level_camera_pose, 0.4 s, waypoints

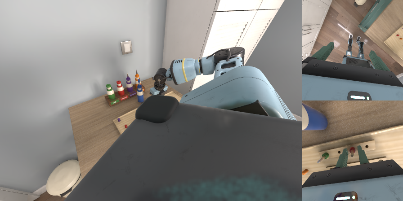R 42 503 564, -8 99 11, 81 0 59, 30. L -318 147 -53, 0 100 0, 50 0 87, 110. Base. Head -60 42. Camera 1421, 0 67 74, 100 0 0
R510626391492599511581500559030 L420537237500600500550500587110 B500500500 E500500

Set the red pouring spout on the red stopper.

R510626391492599511581500559000
